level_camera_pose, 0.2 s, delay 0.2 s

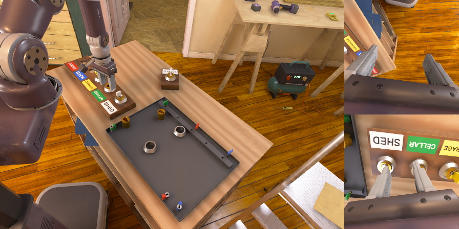R -241 629 704, 0 100 1, -85 0 53, 46. L -601 455 640, 0 100 0, -99 0 -11, 94. Base. Camera 1555, 6 76 65, 100 -7 0
R440657426500600501415500553046 L350614410500600500401500489094 B500500500

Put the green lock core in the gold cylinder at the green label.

R445657402500600500424500565032
